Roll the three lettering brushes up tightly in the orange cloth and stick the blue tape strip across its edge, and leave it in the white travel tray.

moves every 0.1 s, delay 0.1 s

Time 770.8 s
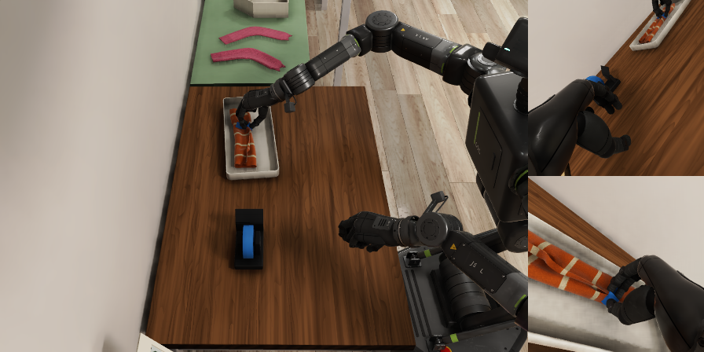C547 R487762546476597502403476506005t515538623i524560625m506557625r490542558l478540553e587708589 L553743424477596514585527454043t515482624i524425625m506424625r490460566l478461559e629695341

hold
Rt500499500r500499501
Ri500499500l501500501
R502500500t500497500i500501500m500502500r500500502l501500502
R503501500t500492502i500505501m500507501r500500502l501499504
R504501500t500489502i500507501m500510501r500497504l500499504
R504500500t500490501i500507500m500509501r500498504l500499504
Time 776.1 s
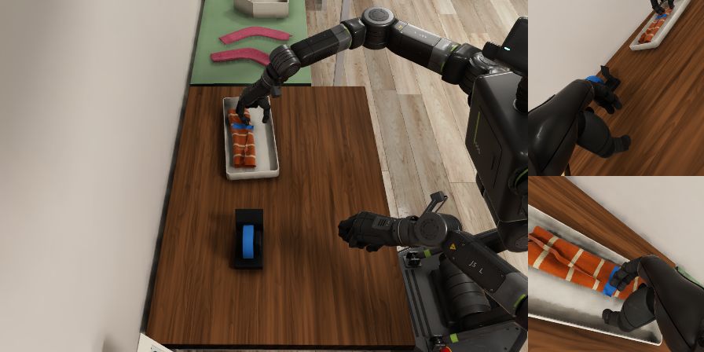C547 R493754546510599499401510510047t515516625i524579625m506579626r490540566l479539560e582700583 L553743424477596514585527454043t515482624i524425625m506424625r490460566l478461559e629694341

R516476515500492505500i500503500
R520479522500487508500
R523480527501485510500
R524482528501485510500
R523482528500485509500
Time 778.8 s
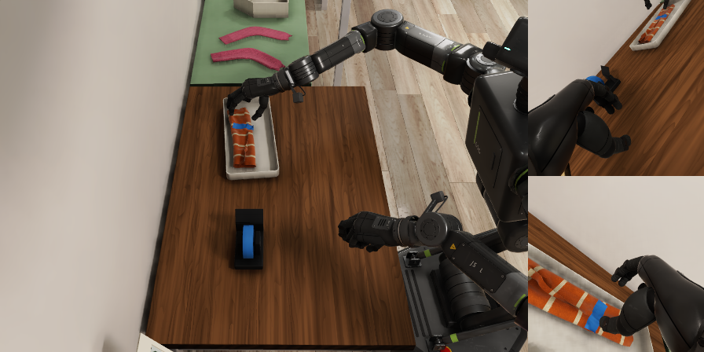C547 R483752545457590497410457493059t514510624i524584626m506584626r490540566l479539560e591711592 L553743424477596514585527454043t515482624i524425625m506424625r490460566l478461559e629694341

R500516499
R501512500
R501507500
R502505500
R502504500
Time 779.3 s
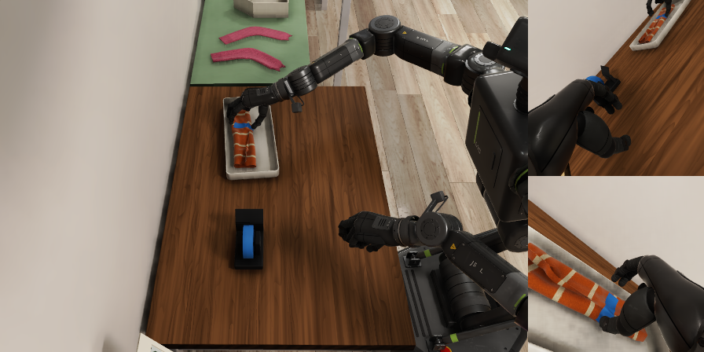C547 R483759545457590497410457493059t514510624i524584626m506584626r490540566l479539560e591714592 L553743424477596514585527454043t515482624i524425625m506424625r490460566l478461559e629694341

R502504500
R502503500
hold
R501499500t501499500
hold
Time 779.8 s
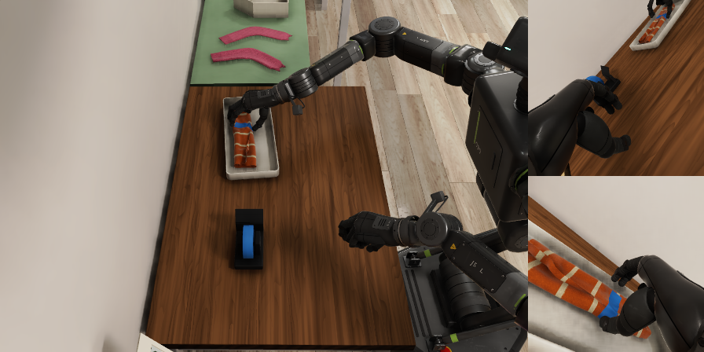C547 R483760545457590497410457493059t515510624i524584626m506584626r490540566l479539560e591715592 L553743424477596514585527454043t515482624i524425625m506424625r490460566l478461559e629694341

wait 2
R499499500
R497499500
R496499499
R496499499
R496499500
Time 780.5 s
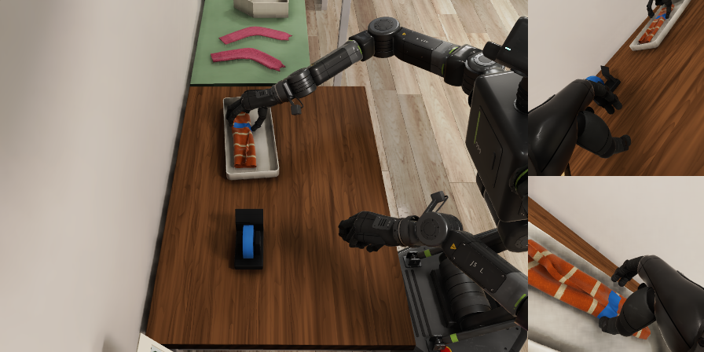C547 R482760545457590497410457492060t515509624i524584626m506584626r490540566l479539560e590715591 L553743424477596514585527454043t515482624i524425625m506424625r490460566l478461559e629694341

R496499500
R496499500
R496499500
R496499500
R495499499
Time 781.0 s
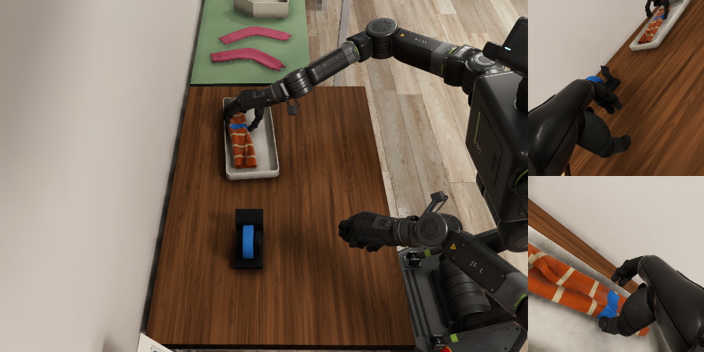C547 R479760545457590497410457493060t515509624i524584626m506584626r490540566l479539560e588715589 L553743424477596514585527454043t515482624i524425625m506424625r490460566l478461559e629694341

R495499500
R496499500
R496498500
R496498500
R496499499
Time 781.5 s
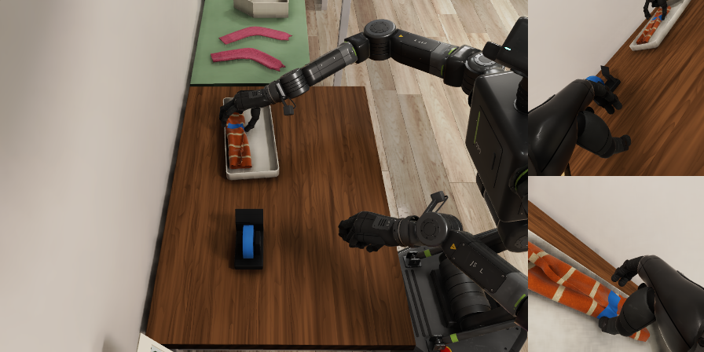C547 R476760544457590497410457493060t515509624i524584626m506584626r490540566l479539560e586715587 L553743424477596514585527454043t515482624i524425625m506424625r490460566l478461559e629694341

R496499499t499500500e496497496
R497499500
hold
R500499500t500501500
hold
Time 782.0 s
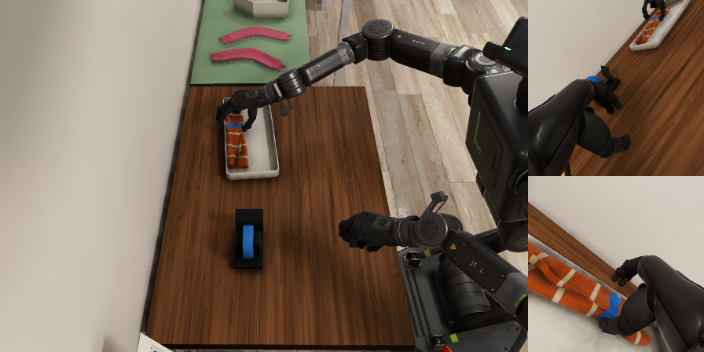C547 R475760544457590497410457493061t515508624i524584626m506584626r490540566l479539560e585714586 L553743424477596514585527454043t515482624i524425625m506424625r490460566l478461559e629694341

hold
Rt500502500
hold
R500499500
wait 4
Rt500502500
hold
R499499500
R497499500
R495499500
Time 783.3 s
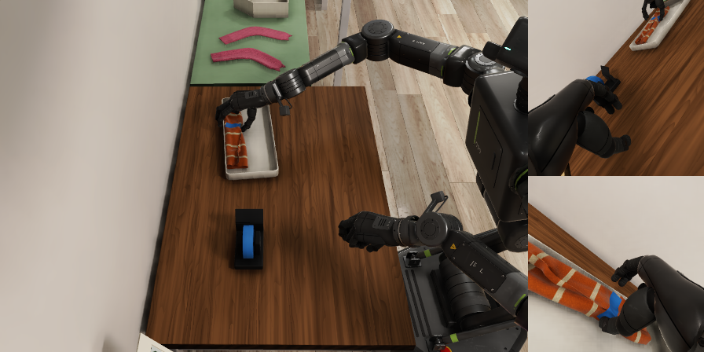C547 R474760544457590497410457493059t515510624i524584626m506584626r490540566l479539560e585714586 L553743424477596514585527454043t515482624i524425625m506424625r490460566l478461559e629694341

R495498500
R497498500
hold
hold
Rt500500499
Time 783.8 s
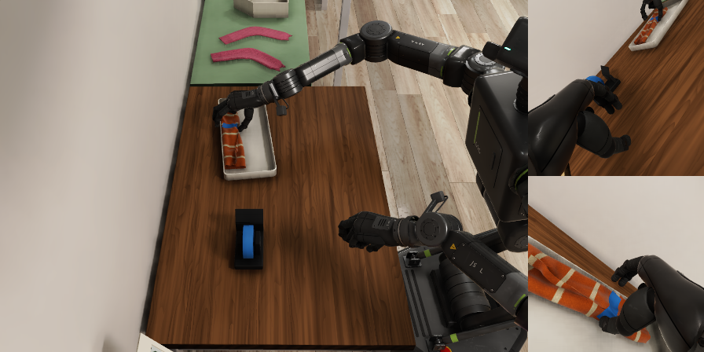C547 R472760544457590497410457493059t515510624i524584626m506584626r490540566l479539560e584714584 L553743424477596514585527454043t515482624i524425625m506424625r490460566l478461559e629694341

hold
hold
R501499500t500500501
Rt500500501
hold
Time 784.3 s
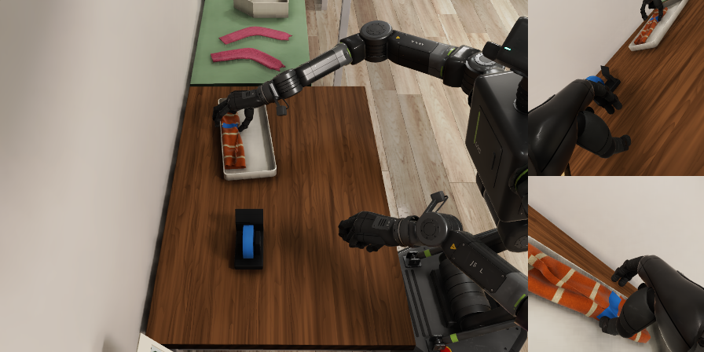C547 R472760544457590497410457493060t515509624i524584626m506584626r490540566l479539560e584714584 L553743424477596514585527454043t515482624i524425625m506424625r490460566l478461559e629694341

hold
R500501500500500495500
R499502500500500490500
R498502500501500488500t500499500
R498502500501500488500
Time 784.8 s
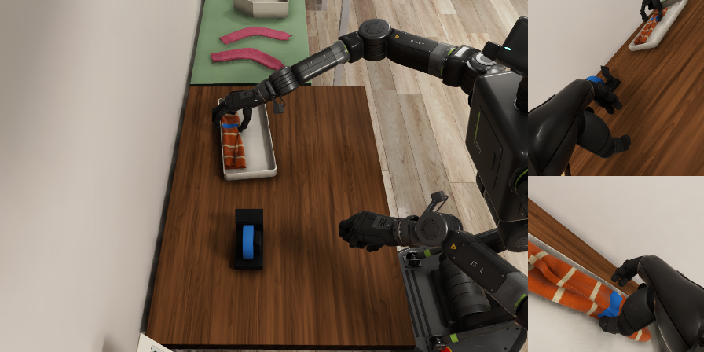C547 R472761544468595497406467492058t515511624i524584626m506584626r490540566l479539560e581710581 L553743424477596514585527454043t515482624i524425625m506424625r490460566l478461559e629694341

R498502500501500488500
R498503500501500488500t500498500
R498503500501500489500
R499502500501500489500
R500501500t500497500
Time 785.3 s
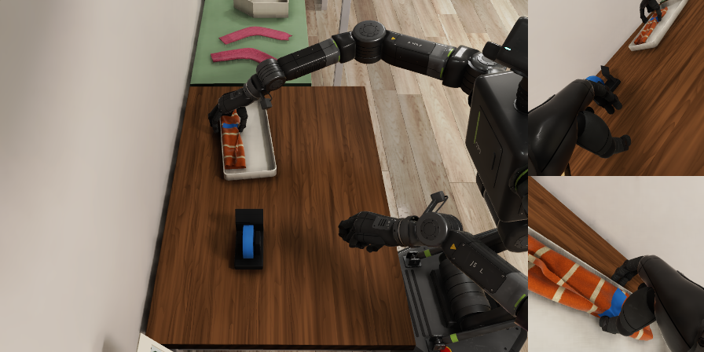C547 R471763544489599499401489492059t515510624i524584626m506584626r490540566l479539560e574708572 L553743424477596514585527454043t515482624i524425625m506424625r490460566l478461559e629694341

R500500499500500498500
Rt500499500
Rt500505500i500495500m500495500
R502499501
Ri500495500m500495500
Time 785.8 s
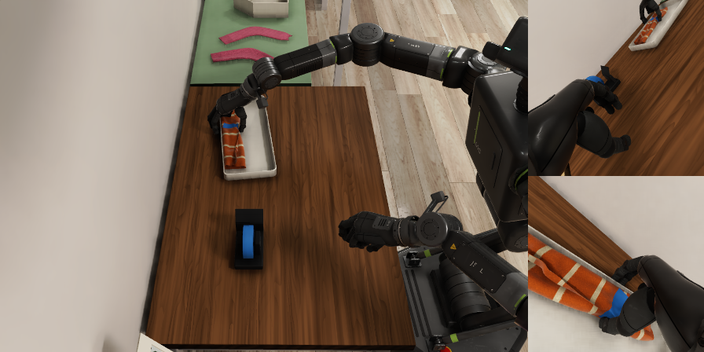C547 R471764544491600499401491492055t515511624i524580626m506581626r490540566l479539560e574708572 L553743424477596514585527454043t515482624i524425625m506424625r490460566l478461559e629694341

Rt500505500i500496500m500495500
hold
Rt500504500i500499500m500500499
Rt500502500i500498500m500498499
Rt501506500i500496500m500496499r500500498l500500498
Rr500500497
R502499500l501500497
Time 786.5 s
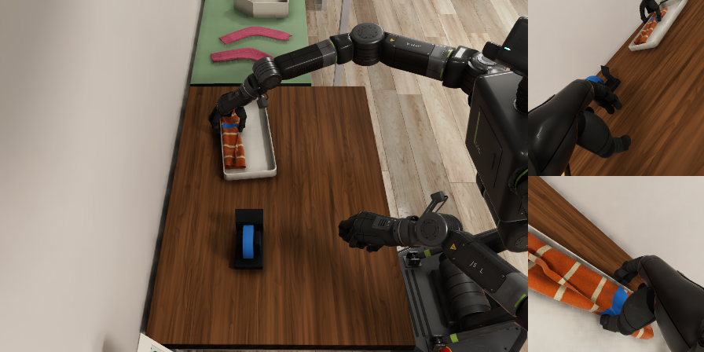C547 R471764544491600499401491492050t515513625i524578626m506578625r490540565l479539559e574708572 L553743424477596514585527454043t515482624i524425625m506424625r490460566l478461559e629694341

Rt500506499m500495499r500500497
R502499500i499496499r500500497l501501498
R502499500l500500498
Rr500501498l500500498
Rt501507500l500500498
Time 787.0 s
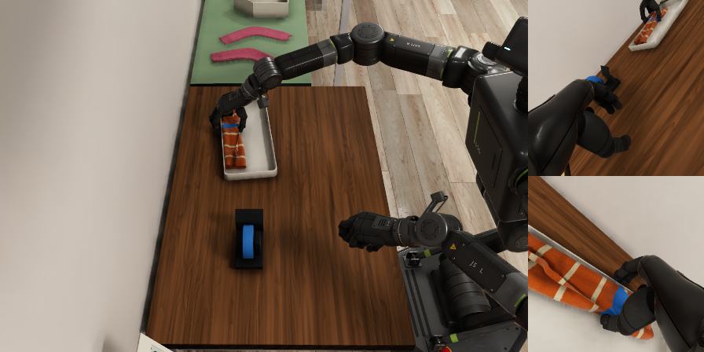C547 R472764544491600499401491492049t515513624i523577625m506577625r490540561l479540556e574708572 L553743424477596514585527454043t515482624i524425625m506424625r490460566l478461559e629694341

Rr499501498
Rl500501499
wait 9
Rt500503500i500500501m500499500r500500501l500500501
Rt500495500i500508500m500507500r500501503l500500503
R502499501t500490500i500513500m500513500r500499504
Rt500489500i500512500m500513500r500500503l500500503
Rt500490500m500508500r500500502
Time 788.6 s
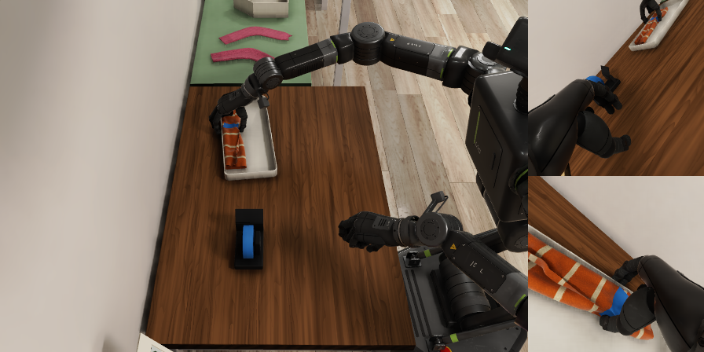C547 R472764544491600499401491492063t515508625i524587626m507586625r490541562l478540556e574708572 L553743424477596514585527454043t515482624i524425625m506424625r490460566l478461559e629694341

Rt500493499i500503500r500500502l500500502
Rt500495499r500500502
hold
R501499500r500500501l501499501
Rr500499501
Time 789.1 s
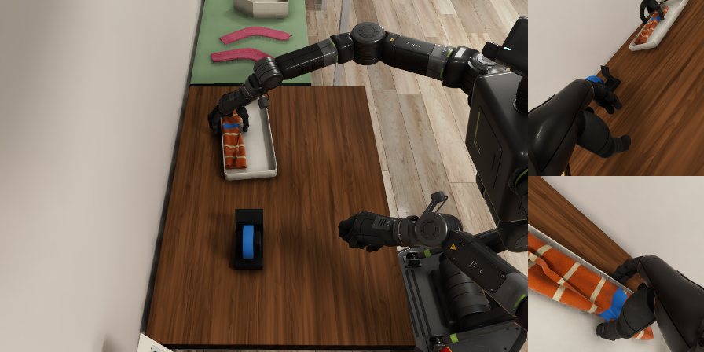C547 R472764544491600499401491492077t515499624i524592626m507591625r490540566l479539559e574708572 L553743424477596514585527454043t515482624i524425625m506424625r490460566l478461559e629694341

Rt501500500
R502499500t501501500
hold
Rt501502501
Rt500502501
R502497500t500503501
R502489500
R502479501e501488502
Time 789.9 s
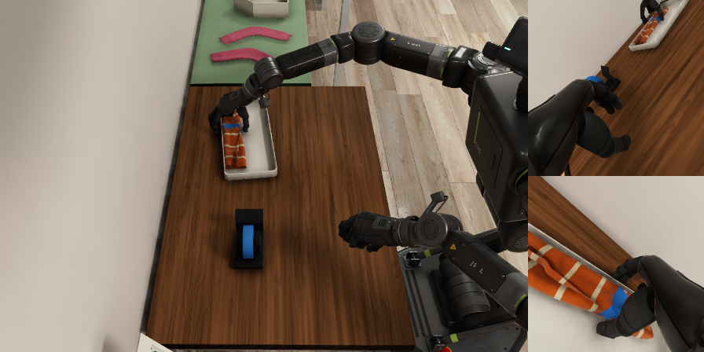C547 R472762544491600499401491492074t515502625i524592626m507591625r490540566l479539559e575707573 L553743424477596514585527454043t515482624i524425625m506424625r490460566l478461559e629694341

R502474501
R504474501
R510478505500499500500
R516481510500498501500
R522484515501497502500
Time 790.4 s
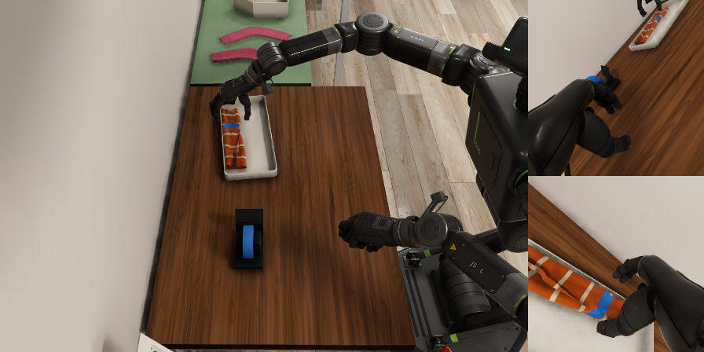C547 R476750546490600499401490491074t515503625i524592626m507591625r490540566l479539559e578701578 L553743424477596514585527454043t515482624i524425625m506424625r490460566l478461559e629694341

R527486518501496503500
R529487519500496503500
R529487519500496502500e528495527
R529488518501496502500e528494524
R529488518500496502500
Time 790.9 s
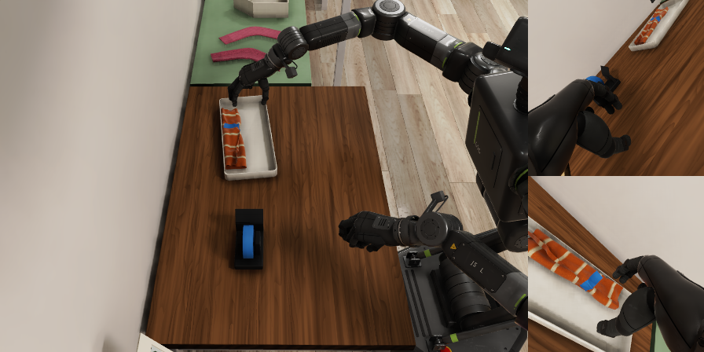C547 R490744556485599500403485483074t515503625i524592626m507591625r490540566l479539559e593699594 L553743424477596514585527454043t515482624i524425625m506424625r490460566l478461559e629694341

R529488519500496502500
R528488518501496502500
R519492512
hold
hold
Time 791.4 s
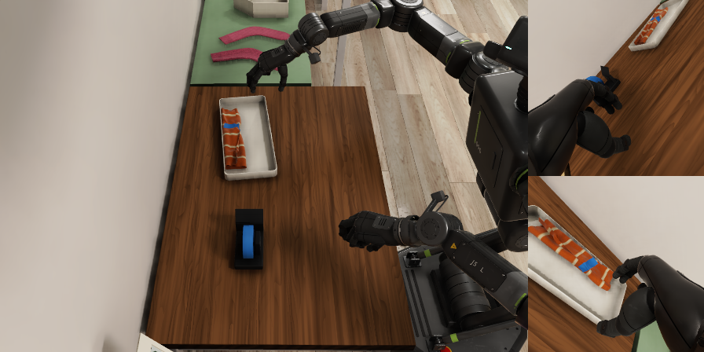C547 R501740563482598500404482478074t515503625i524592626m507591625r490540566l479539559e604699601 L553743424477596514585527454043t515482624i524425625m506424625r490460566l478461559e629694341

R500499499
hold
hold
hold
hold
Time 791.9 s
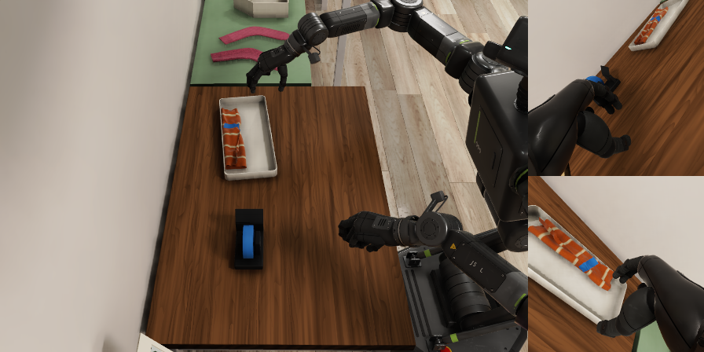C547 R501740563482598500404483478074t515503625i524592626m507591625r490540566l479539559e604699601 L553743424477596514585527454043t515482624i524425625m506424625r490460566l478461559e629694341

hold
hold
hold
hold
hold
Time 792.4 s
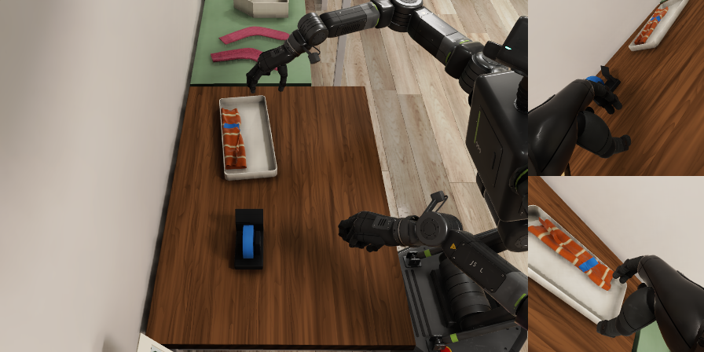C547 R501740563482598500404483479074t515503625i524592626m507591625r490540566l479539559e604699601 L553743424477596514585527454043t515482624i524425625m506424625r490460566l478461559e629694341

hold
hold
hold
hold
hold
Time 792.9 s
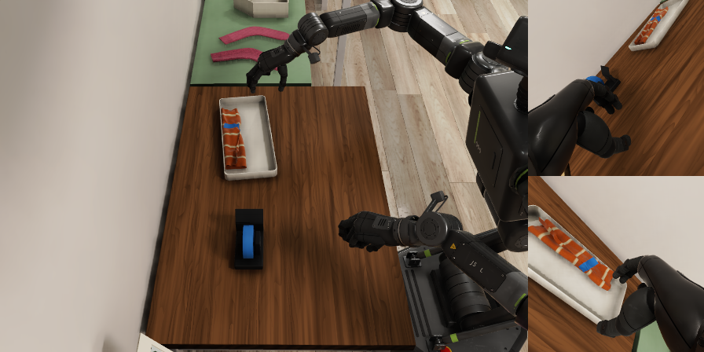C547 R501740563482598500404483479074t515503625i524592626m507591625r490540566l479539559e604699601 L553743424477596514585527454043t515482624i524425625m506424625r490460566l478461559e629694341

done
